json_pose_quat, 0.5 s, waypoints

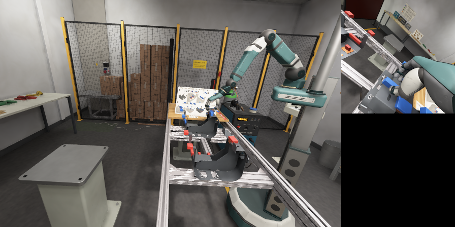R 485 372 193, 0 4 -100, 79 61 2, 25, tips 15 27 124, 21 67 125, 4 67 125. Base. Camera 102 1386 517, 57 -75 -34, -78 -62 5
{"arm": {"position": [0.485, 0.372, 0.193], "rotation": [0.008, -0.443, -0.897, -0.016], "gripper": 0.025, "thumb": [0.015, 0.027, 0.124], "index": [0.021, 0.067, 0.125], "middle": [0.004, 0.067, 0.125]}, "base": [0.000, 0.000, 0.000]}

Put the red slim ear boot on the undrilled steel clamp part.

{"arm": {"position": [0.500, 0.355, 0.303], "rotation": [0.000, -0.449, -0.894, -0.008], "thumb": [0.015, 0.026, 0.124], "middle": [0.005, 0.067, 0.125]}}
